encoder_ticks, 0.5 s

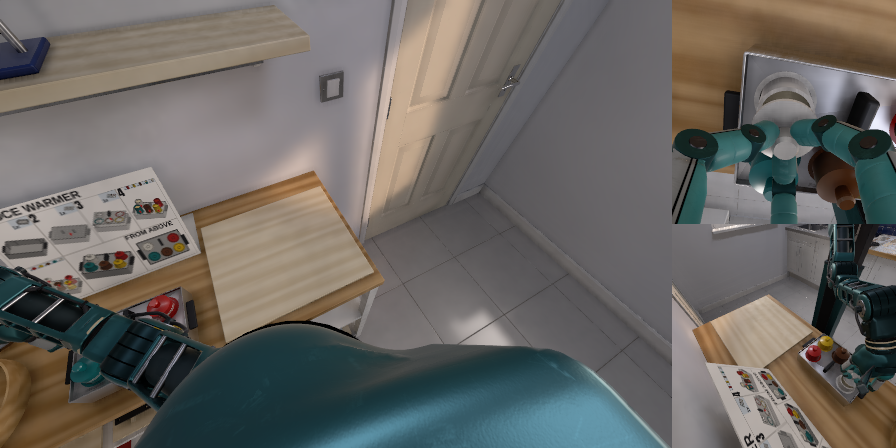R joints -46 51 60 16 -74 157, 483 456 998, -1 0 -100, -35 -94 0, 12, tips 0 -13 151, 13 7 151, -13 7 151. Torso joints 722. Base. Camera 95 -32 1606, 52 -26 -82, -45 -89 0
1528,2628,2730,2228,1204,3836,12,0,-13,151,13,7,151,-13,7,151,722,0,0,2048

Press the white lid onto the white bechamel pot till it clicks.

1529,2615,2684,2234,1259,3817,18,0,11,135,-18,-10,127,18,-10,127,722,0,0,2048
